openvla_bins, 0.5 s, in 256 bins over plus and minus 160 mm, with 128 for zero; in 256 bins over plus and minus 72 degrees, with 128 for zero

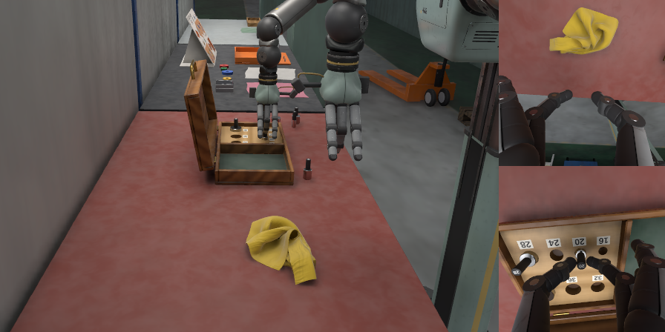R 54 -126 1659, -3 94 35, 3 35 -94, 14, tips 0 -17 145, 23 78 145, 0 14 146, -23 89 140. L 172 -50 1019, -2 92 40, -2 -40 92, 28, tips 0 24 145, 23 -101 131, 0 -22 147, -23 -101 131. Base. Camera 611, 2 -92 -40

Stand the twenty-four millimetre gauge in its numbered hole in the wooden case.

129 114 120 128 128 128 51 128 127 128 128 143 119 128 130 128 128 135 122 128 128 128 128 128 128 57 128 128 128 128 128 128 128 128 128 128 128 128 128 128 128
